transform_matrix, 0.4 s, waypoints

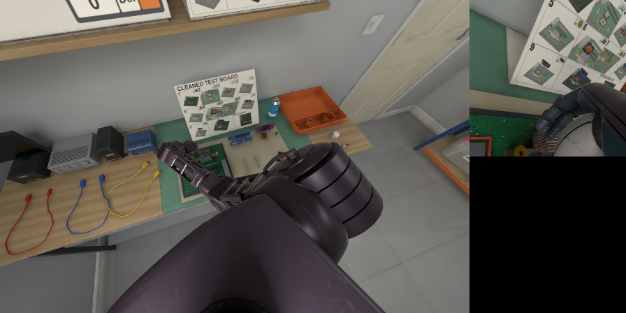R 520 -133 105, 0 0 -100, 48 -88 0, 21, tips 12 23 105, 20 56 105, 5 56 105, -8 34 56, -18 33 50. Base. Head -42 62. Camera 99 -45 767, 35 -32 -88, -67 -74 0
matrix: 0.875 0.484 -0.001 0.520 0.484 -0.875 -0.003 -0.133 -0.002 0.002 -1.000 0.105; gripper: 0.021; thumb: 0.012 0.023 0.105; index: 0.020 0.056 0.105; middle: 0.005 0.056 0.105; ring: -0.008 0.034 0.056; little: -0.018 0.033 0.050
base: 0.000 0.000 0.000
head: -0.732 1.077

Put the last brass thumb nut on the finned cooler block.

matrix: 0.817 0.397 0.419 0.484 0.466 -0.882 -0.072 -0.229 0.341 0.254 -0.905 0.109; gripper: 0.025; thumb: 0.013 0.021 0.105; index: 0.020 0.058 0.105; middle: 0.005 0.058 0.105
